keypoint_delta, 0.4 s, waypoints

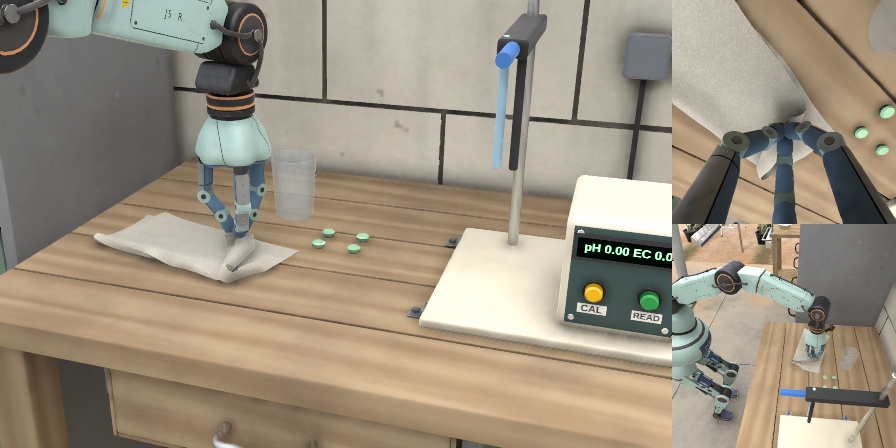R -130 422 1027, 0 100 1, 98 0 -19, 0, tips 0 -7 147, 7 4 147, -6 5 147. Camera 463, 0 38 92, 100 0 0

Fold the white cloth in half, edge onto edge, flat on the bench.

R487496499466500501533500501t500525483i469482473m531481472
